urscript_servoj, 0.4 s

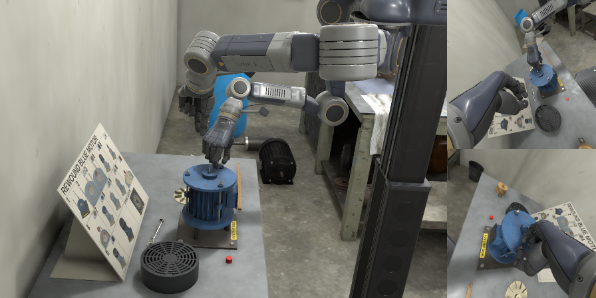R joints 37 0 -44 96 34 -75 -60, 397 -59 192, 2 4 -100, 43 90 5, 8, tips 18 30 106, 18 64 108, 7 43 74, -10 40 66, -22 39 59. L joints 62 100 -101 95 131 -57 -62, 447 195 422, 0 0 -100, -16 99 0, 3, tips 15 -38 125, 23 -55 125, 6 -56 125, -10 -40 66, -21 -39 59. Torso joints 820. Base. Camera 406 1308 898, -1 -90 -43, -100 -2 5
servoj([0.6527, 0.0050, -0.7731, 1.6819, 0.5974, -1.3118, -1.0529]) # right
rq_move(233) # right
set_thumb([0.018, 0.030, 0.106]) # right
set_index([0.018, 0.064, 0.108]) # right
set_middle([0.007, 0.043, 0.074]) # right
set_ring([-0.010, 0.040, 0.066]) # right
set_little([-0.022, 0.039, 0.059]) # right
servoj([1.0784, 1.7368, -1.7575, 1.6659, 2.2917, -0.9949, -1.0816]) # left
rq_move(247) # left
set_thumb([0.015, -0.038, 0.125]) # left
set_index([0.023, -0.055, 0.125]) # left
set_middle([0.006, -0.056, 0.125]) # left
set_ring([-0.010, -0.040, 0.066]) # left
set_little([-0.021, -0.039, 0.059]) # left
set_torso([0.820])
set_base([0.000, 0.000, 0.0000])

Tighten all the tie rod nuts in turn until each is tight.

servoj([0.6535, 0.0039, -0.7720, 1.6819, 0.5973, -1.3126, -1.0531]) # right
rq_move(244) # right
set_thumb([0.017, 0.035, 0.106]) # right
set_index([0.018, 0.059, 0.108]) # right
set_little([-0.021, 0.039, 0.059]) # right
set_middle([0.006, -0.057, 0.125]) # left
set_base([0.000, 0.000, -0.0001])
